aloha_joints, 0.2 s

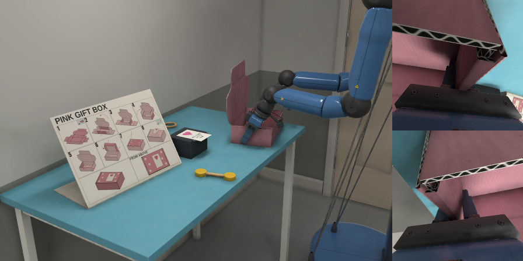R joints -14 -3 97 -5 -64 15, 521 -121 34, 51 4 -86, -2 100 4, 23. L joints -16 0 94 -9 -67 18, 522 118 23, 47 1 -89, -1 100 0, 13. Torso joints 717. Base. Camera 96 1749 697, 34 -87 -35, -93 -36 -2
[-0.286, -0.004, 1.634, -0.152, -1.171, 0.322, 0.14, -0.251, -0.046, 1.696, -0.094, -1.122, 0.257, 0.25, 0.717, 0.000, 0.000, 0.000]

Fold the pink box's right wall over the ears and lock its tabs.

[-0.292, -0.021, 1.617, -0.163, -1.108, 0.331, 0.04, -0.207, -0.049, 1.687, -0.036, -1.114, 0.223, 0.16, 0.716, 0.000, 0.000, 0.000]
